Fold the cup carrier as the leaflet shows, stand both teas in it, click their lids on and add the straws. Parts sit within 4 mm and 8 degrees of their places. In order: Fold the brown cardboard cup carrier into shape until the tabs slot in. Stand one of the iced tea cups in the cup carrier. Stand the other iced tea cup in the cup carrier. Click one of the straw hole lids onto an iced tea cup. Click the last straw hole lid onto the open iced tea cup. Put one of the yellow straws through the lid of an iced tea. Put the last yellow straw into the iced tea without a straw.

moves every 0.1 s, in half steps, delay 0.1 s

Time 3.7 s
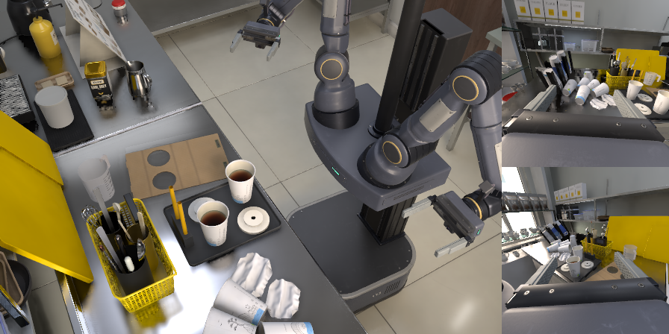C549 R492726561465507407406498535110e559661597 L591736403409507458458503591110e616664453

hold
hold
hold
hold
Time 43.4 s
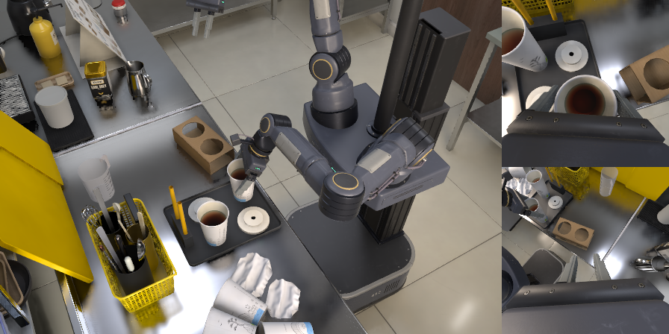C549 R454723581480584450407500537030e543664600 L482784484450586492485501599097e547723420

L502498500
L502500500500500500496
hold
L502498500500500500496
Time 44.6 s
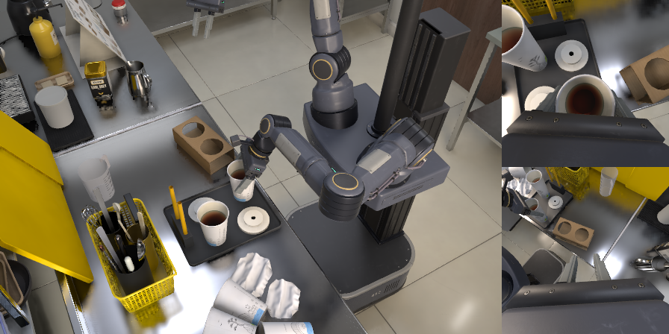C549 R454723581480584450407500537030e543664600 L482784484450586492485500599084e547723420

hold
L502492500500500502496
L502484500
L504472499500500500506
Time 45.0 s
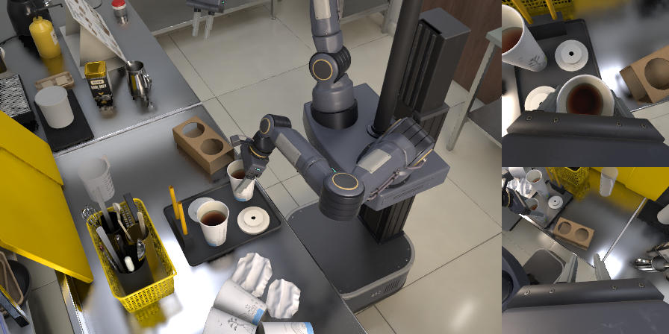C549 R454723581480584450407500537030e543664600 L482784484449586492485500599082e547722420

L502460502
L496450511500504500506
L488446526500508500500
L475450546500514500500e474488528
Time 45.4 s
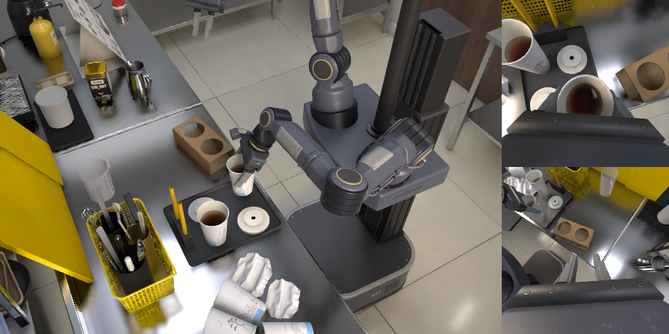C549 R454723581480584450407500537030e543664600 L481775485449586493487500599080e547717422

L465454562500520500506e462496540
L460458569500522500500e459498545
L461460571500522502500
L461468573500522502500
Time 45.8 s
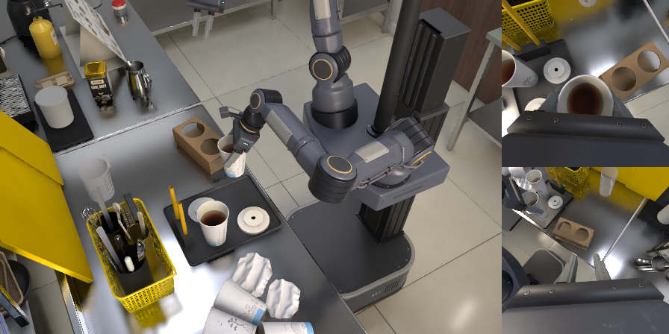C549 R454723581480584450407500537030e543664600 L473766499449586500501501600079e539716431

L461478573500522500506
L461490575502524500500
L461498573502524502500e462522553
L461506573500524502500e462530555
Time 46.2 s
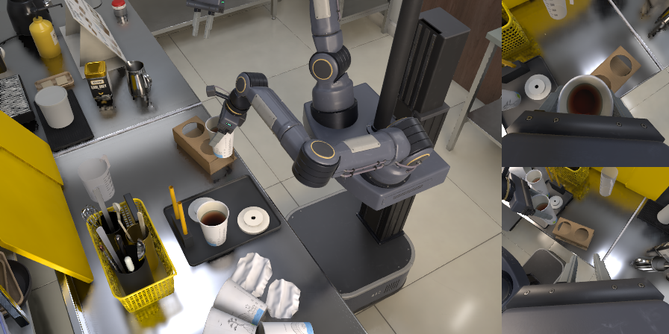C549 R454723581480584450407500537030e543664600 L464763515450586509519500598079e530718443

L463510571500522502500
L469510560500518502500
L477508546500514500500
R504498497 L485504531500510500500
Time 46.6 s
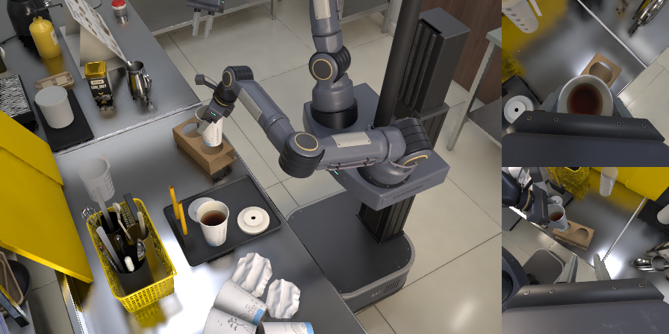C549 R454723581480584450407500537030e544664600 L455765529452586516533501594079e524722454

L493502519500506500500
L499498506
hold
hold
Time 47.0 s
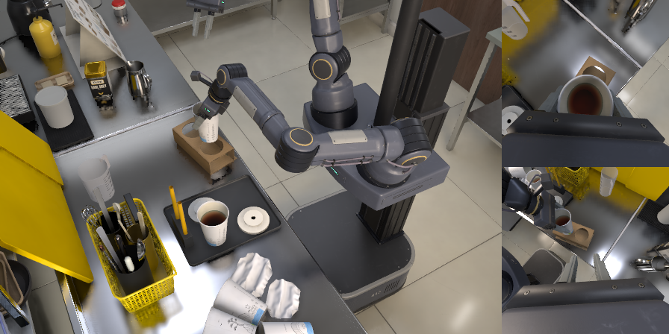C549 R454723581480584450407500537030e544664600 L453766533453586518537500593079e523722457

hold
hold
L504496497
hold
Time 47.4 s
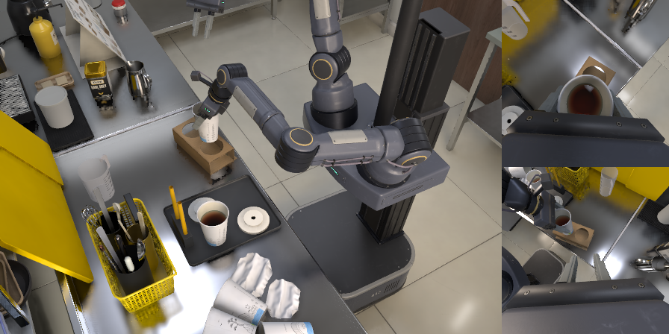C549 R454723581480584450407500537030e544664600 L454766533453586518537501593079e523722457

hold
hold
L495496505
L486496514
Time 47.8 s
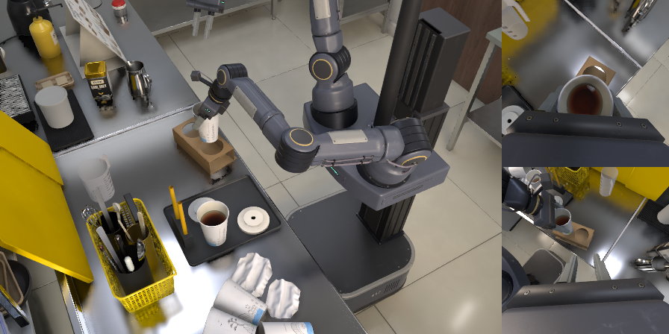C549 R454723581480584450407500537030e543664600 L453766533453586518537501593079e523722457

L474498526502502502500
L461500535
L452500542
L456502543
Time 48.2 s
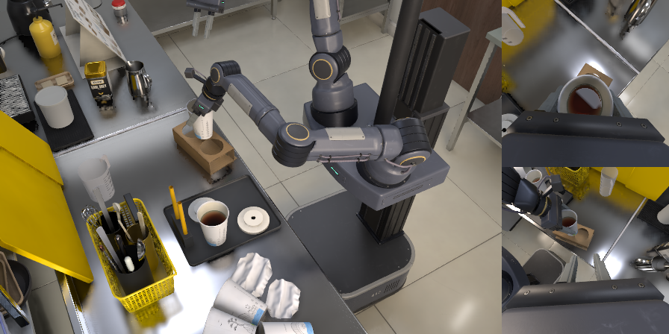C549 R454723581480584450407500537030e544664600 L446767539453586519538500593079e520724468

L468514531
L482528517
L493540507
L500546502
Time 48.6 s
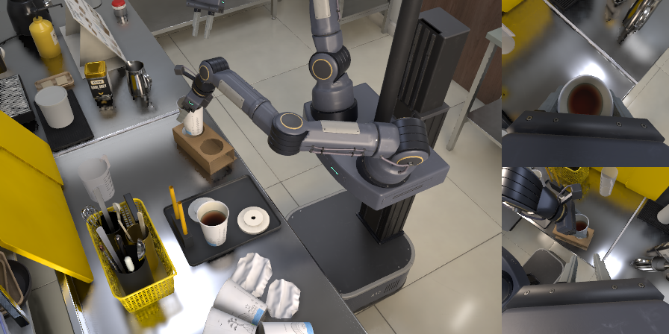C549 R454723581480584450407500537030e544664600 L439771546452586519537500593079e519728475

L504546497
L504540497
L504532499
L504520499
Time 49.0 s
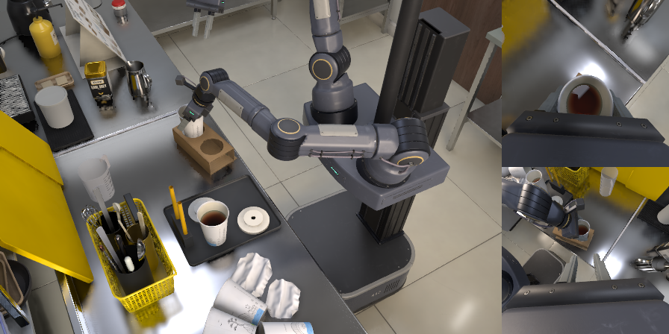C549 R454723581480584450407500537030e544664600 L439782546452586519537500593079e518733475

L504510499
L502506500500500500521
hold
hold
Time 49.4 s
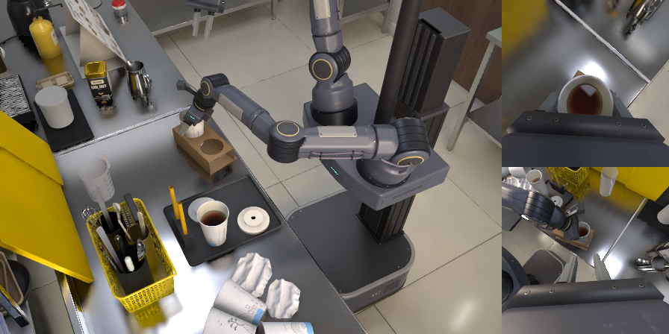C549 R454723581480584450407500537030e544664600 L439784546452586519537500593079e518734475

L504498497
hold
hold
L504496499
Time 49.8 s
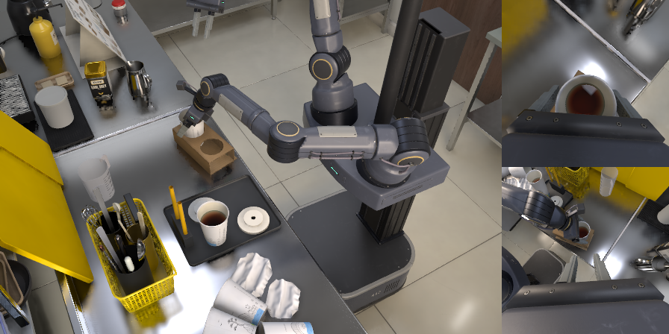C549 R454723581480584450407500537030e544664600 L439784545452586519537500593100e518733474

L506484499e500500500
L510468496e501490496
L515442494e504476489
L521422491
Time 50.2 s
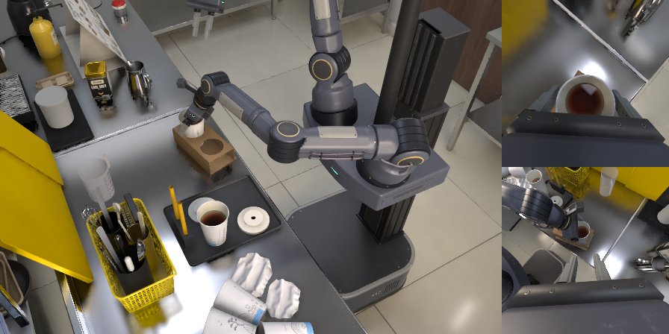C549 R454723581480584450407500537030e544664600 L440780545452586519537500593100e519731473

L524408486503500495500
L524408474508498489500
L526420447510494484500
L528444419510488486500
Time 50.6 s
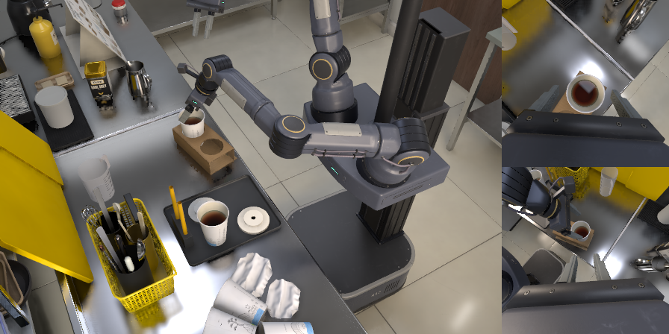C549 R454723581480584450407500537030e543664600 L445761541457587522536494593100e521722467

L528476392505482493500
L529500378498478498500e531494404
L531512374494476503500e537502403
L530512372494476503500
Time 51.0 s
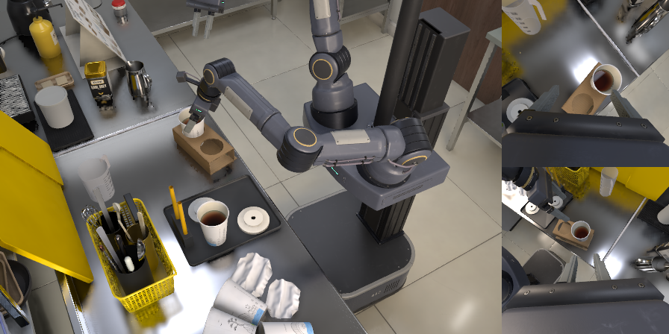C549 R454723581480584450407500537030e543664600 L451757517457589518522492597100e528720446

L530512372496476503500
L531512374496476503500
L531512374496474503500e557498426
L530512370494474503500e562500430
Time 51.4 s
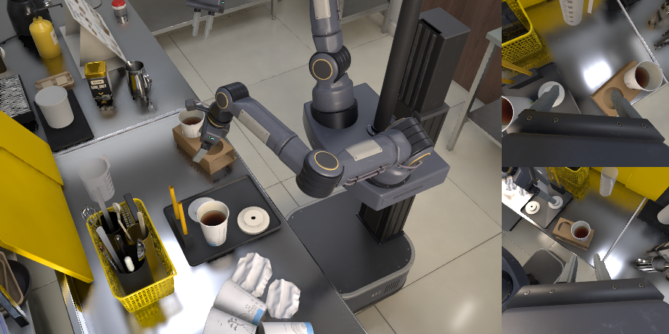C549 R454723581480584450407500537030e543664600 L457760490453588507504495600100e540719428

L530512370494476503500e565500435
L531512374494476503500e566498443
L531512376496476503500e565500449
L530510380496476503500e562502456
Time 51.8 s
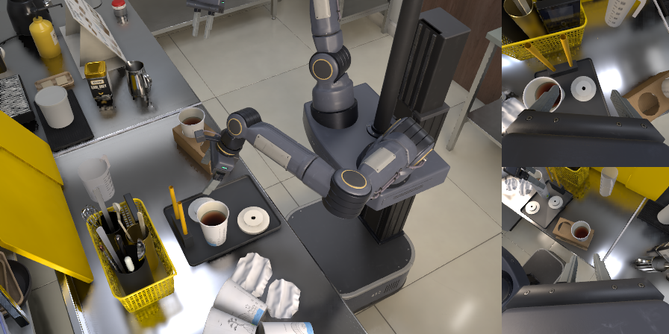C549 R454723581480584450407500537030e543664600 L463763461450587494486498599100e555719415

L522506409496482503500e546502470
L517504441496488503500
L510502472498494500500
hold
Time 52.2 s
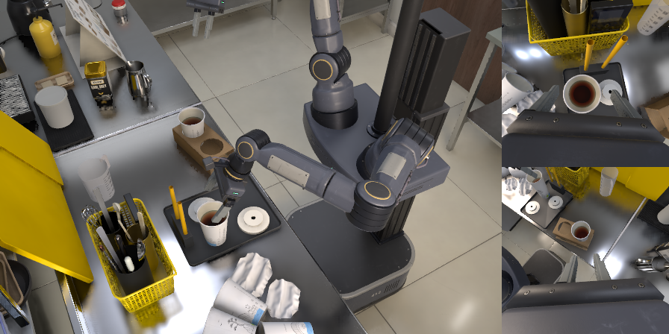C549 R454723581480584450407500537030e543664600 L467765444450585487474500597100e563719410

hold
hold
hold
hold
hold
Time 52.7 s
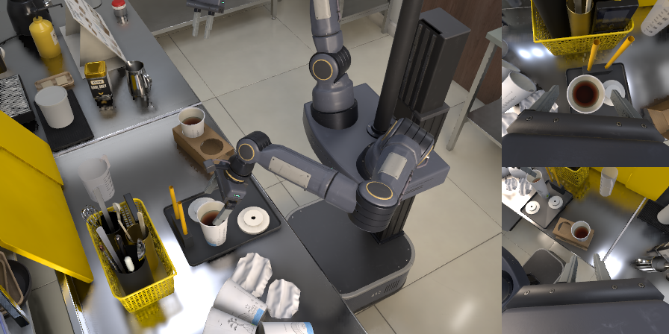C549 R454723581480584450407500537030e543664600 L467765444450586486474500596100e563719410

L500498502
hold
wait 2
L496512499
L488528498
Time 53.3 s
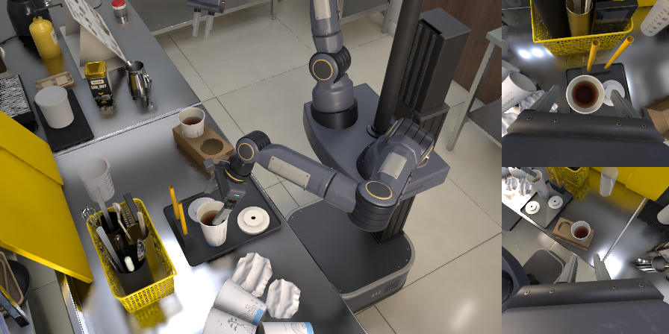C549 R454723581480584450407500537030e543664600 L467765444450586486474500596100e562719410

L483548497
L483564497
L488566498500498500500e484542499
L494558499500498500496
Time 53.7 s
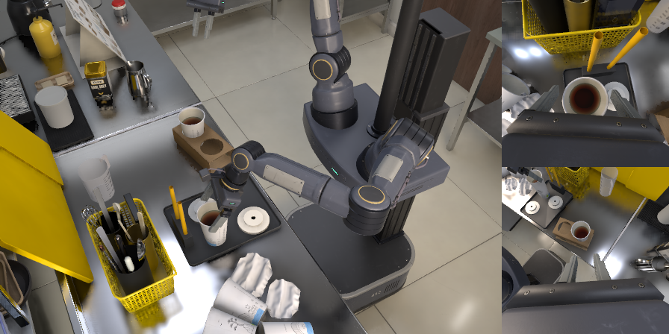C549 R454723581480584450407500537030e543664600 L463777443451586486474500596100e558726410

L500538498
L502520500
hold
hold
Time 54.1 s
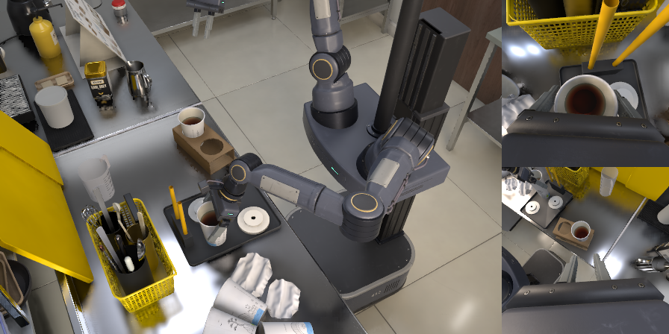C549 R454723581480584450407500537030e543664600 L462784443451586486473500596096e558729410

L502498500500500500496
hold
L502498500500500500496
hold
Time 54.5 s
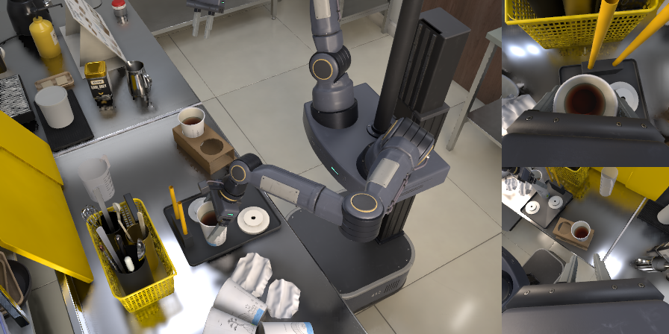C549 R454723581480584450407500537030e543664600 L462784443451586486473500596090e558729410

L502498500500500500496
hold
L502498500500500500496
L502494500
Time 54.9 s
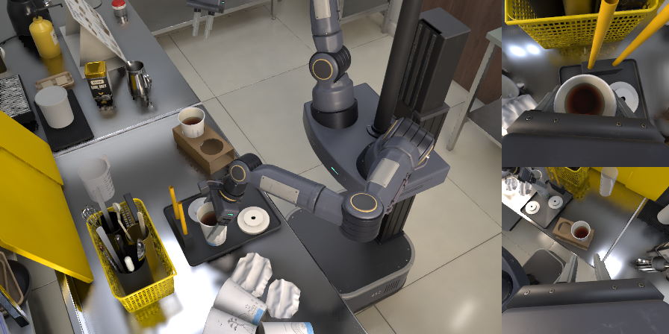C549 R454723581480584450407500537030e543664600 L462784443451586486473500596086e558729410

L502486500500500500496
L502474502
L503464504500502502496
L504454510
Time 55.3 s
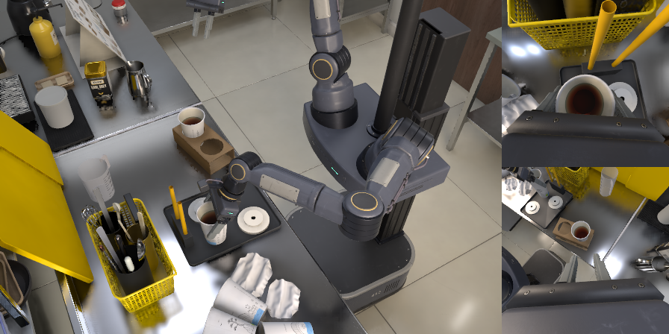C549 R454723581480584450407500537030e543664600 L462781443451586486473500596084e558727410

L502452524500504500496
L500460551500506500500
L499470573500510500496e469492523
L499478581500512500500
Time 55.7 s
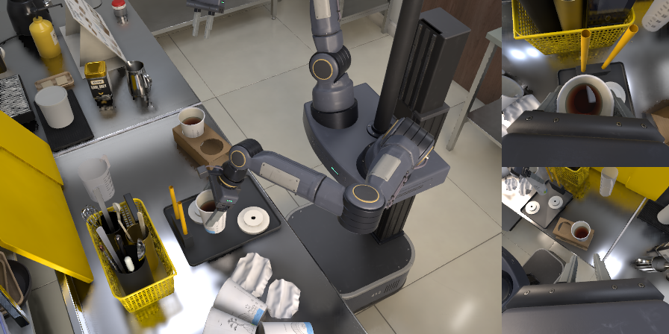C549 R454723581480584450407500537030e543664600 L462773451450586488477500597081e555723414

L497478585500512500506
L499478585500510500500
L500478587500512500506
L500478587502512500500e460498539
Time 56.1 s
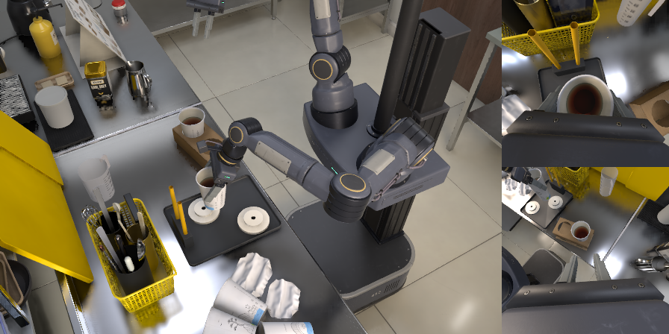C549 R454723581480584450407500537030e543664600 L461769469449586492485500599080e547720421

L499478585502512500500
L499478583500512502506
L499480583500512502500
L499482585500514500500
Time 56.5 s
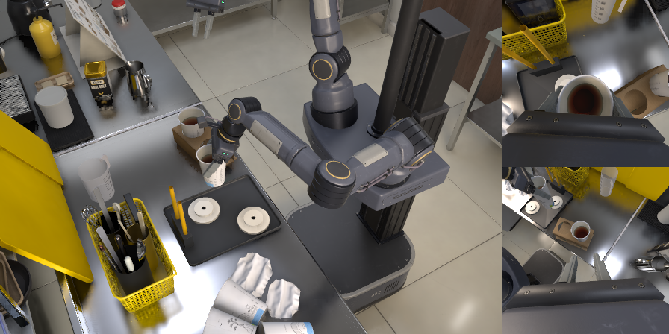C549 R454723581480584450407500537030e543664600 L461765488449586497494500600079e539718430

L497484585500516500500
L493492586500518500500e463506550
L493500584500522500506e465514548
L492506578500524500500e470516543
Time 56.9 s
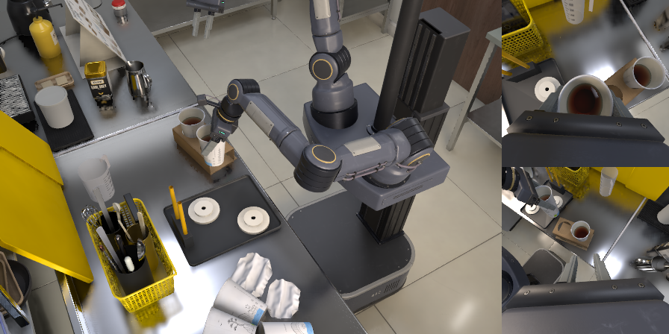C549 R454723581480584450407500537030e543664600 L459763507449586503507500600079e531719441

L491510574502526502500
L492510562502524502500
L493508548500518500500
L497504533500512500500
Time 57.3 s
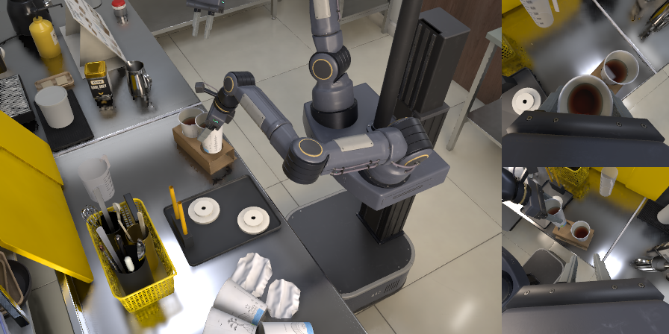C549 R454723581480584450407500537030e543664600 L456765522450586513524500597078e527722449

L499500520500508500500
L501498508
hold
hold
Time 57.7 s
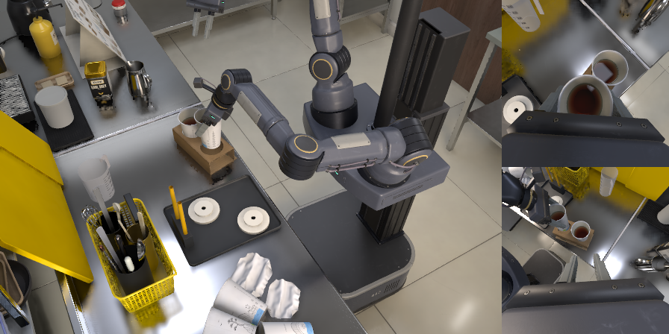C549 R454723581480584450407500537030e543664600 L456766526451586515529500596078e526722450

hold
hold
L504496497
hold
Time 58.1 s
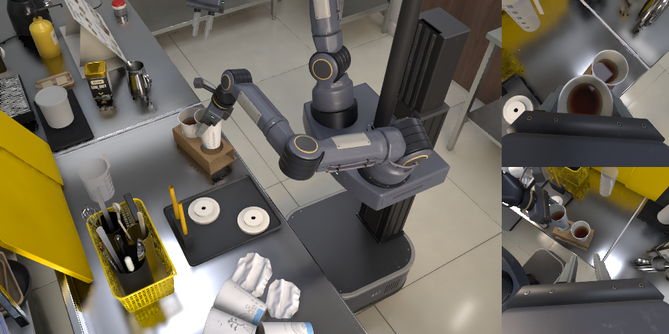C549 R454723581480584450407500537030e543664600 L456766525451586515529500596078e526722450

L504496497
hold
hold
L502506500
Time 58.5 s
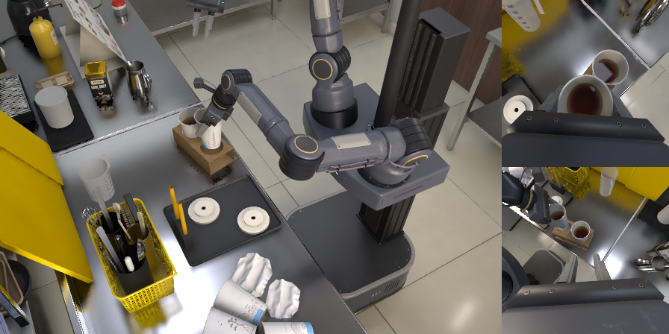C549 R454723581480584450407500537030e543664600 L456766525451586515529500596078e526722450

L502518500
L504536499
L504548499
L502552500e494532499
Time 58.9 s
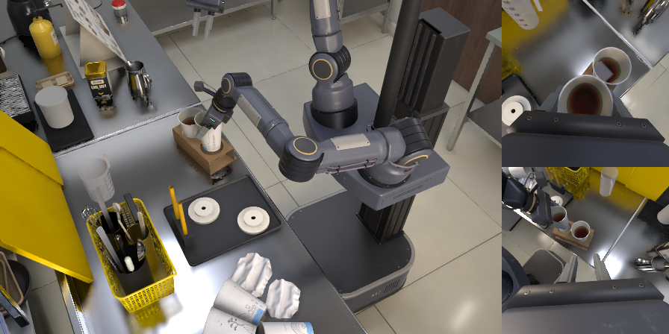C549 R454723581480584450407500537030e543664600 L456772525451586515529500596078e525725450

L504552499e494534499
L504540499
L504526497
L504514497
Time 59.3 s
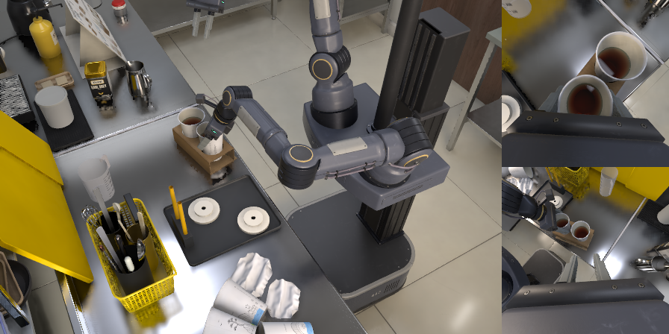C549 R454723581480584450407500537030e543664600 L456783525451586515529500596078e525731449

L502510500500500500522
hold
hold
hold
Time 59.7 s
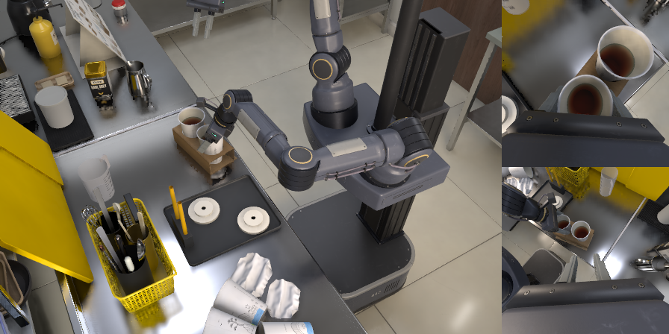C549 R454723581480584450407500537030e543664600 L456785525451586515529500596088e524732449

hold
hold
L504496499
L506486497
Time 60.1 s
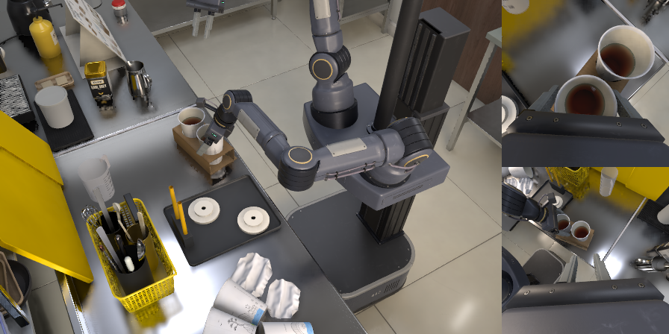C549 R454723581480584450407500537030e543664600 L456785525451586515529500596100e524731449

L510470496
L515446496
L521426495
L523416490502498500500e514462488
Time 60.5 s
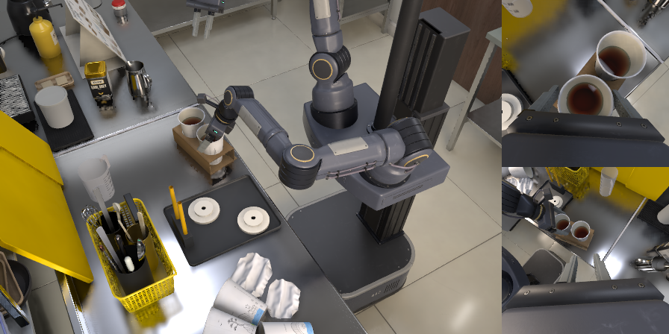C549 R454723581480584450407500537030e543664600 L458776525451586515529500596100e526725448

L522412482507496495496e517468481
L521416464517492489500e523478466
L518428447522486486500
L509474426515476490496
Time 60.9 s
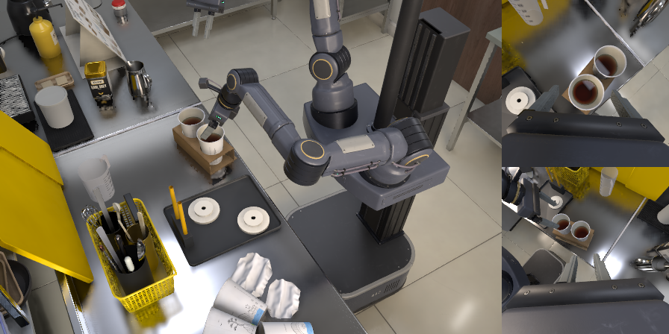C549 R454723581480584450407500537030e543664600 L462758519455587520524490597096e531720441

L502524411501466496496
L497560403492460501496
L496570399488458504496e522516462
L496574397488458504496
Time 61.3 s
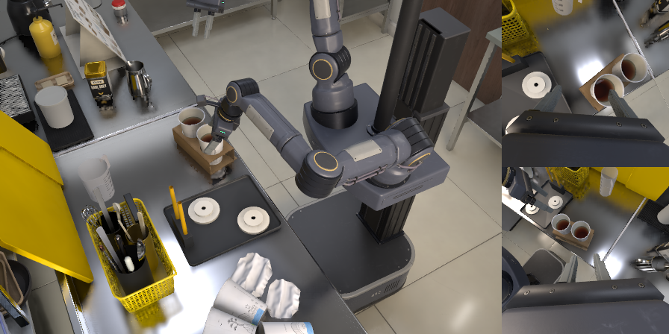C549 R454723581480584450407500537030e543664600 L462765500453588509498489599088e537721431

L496574397489460506496
L496572399487460506496
L498566407488462504496e507526483
L501552427490470502496
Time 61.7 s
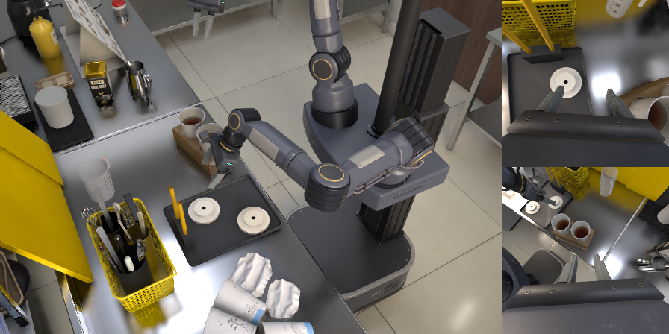C549 R454723581480584450407500537030e543664600 L461781478450586486469497595080e540725426

L501532453494482501496
L502514477496492503496
L503504493498496502496
L502498500500500500500
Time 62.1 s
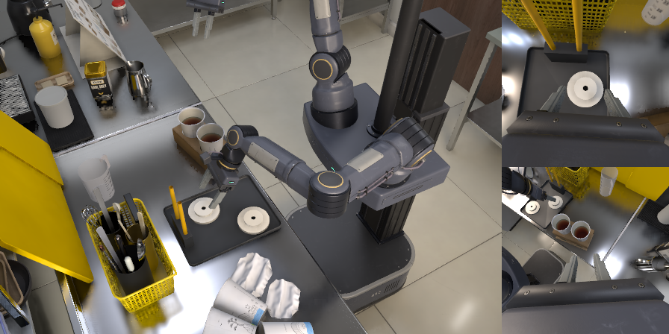C549 R454723581480584450407500537030e543664600 L460787469451584477457500590072e541727425

hold
hold
L489512498
L479528493
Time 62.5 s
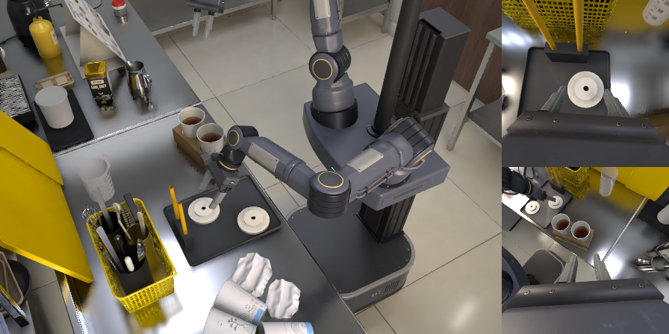C549 R454723581480584450407500537030e543664600 L460787469451584477458500591072e540728425

L478544491
L485552494
L495544497500500500500
L500524498
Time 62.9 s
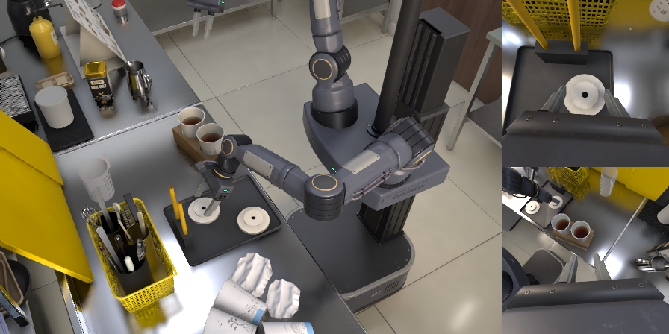C549 R454723581480584450407500537030e543664600 L456798468452585477458500591072e538734427

L502508498
hold
hold
L502498500500500500481
hold
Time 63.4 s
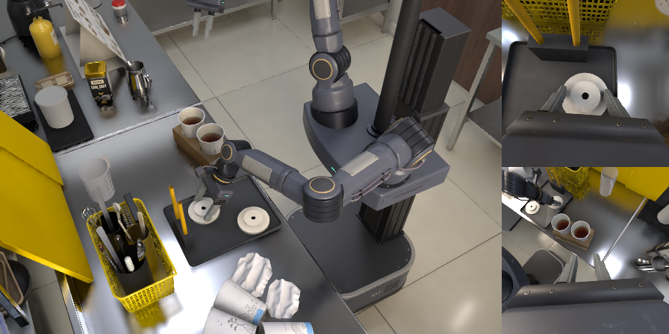C549 R454723581480584450407500537030e543664600 L455800468452585477457500591072e538734427

hold
hold
hold
hold
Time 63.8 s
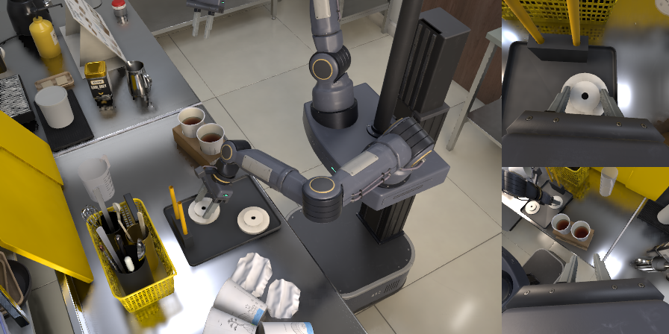C549 R454723581480584450407500537030e543664600 L455800468452585477457500591057e538734427

L502496500
L502488500
L502476502
L502456510500504500500
L499436522500508500500e499476506
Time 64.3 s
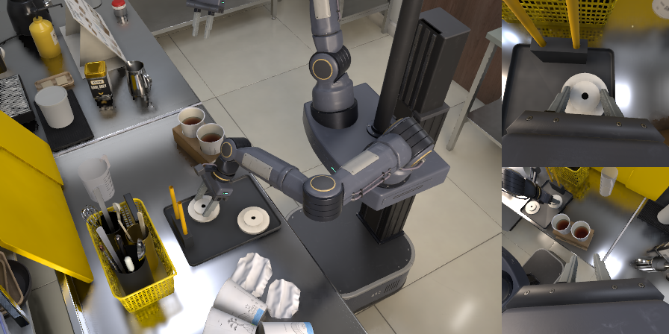C549 R454723581480584450407500537030e543664600 L455795468452585478459500591057e538731427

L497424547500516500500
L493420568500524500500
L492418578500528500500
L493418582502528500500
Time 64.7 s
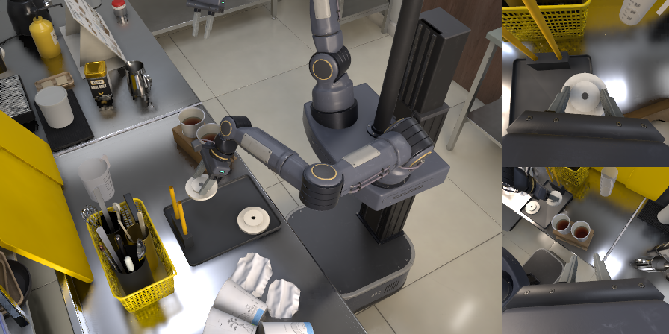C549 R454723581480584450407500537030e543664600 L454778482449585485473501596057e536724432

L493422582502528500500
L491430582500528500500e482478539
L491444586500530502500e477490544
L493462594500534502500e475498546
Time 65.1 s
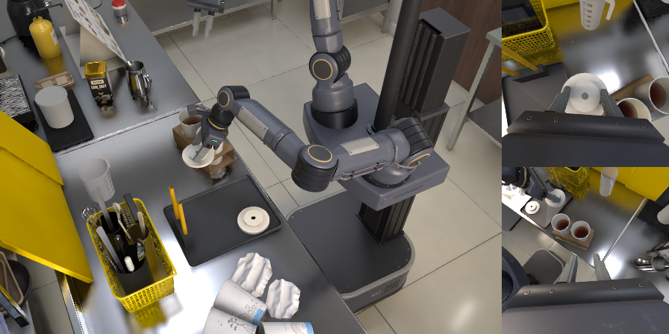C549 R454723581480584450407500537030e543664600 L452763500447585497495500600057e531718441

L492480603500536500500e472508551
L491494607500538500500
L490508605500538502500
L492514603502536502500
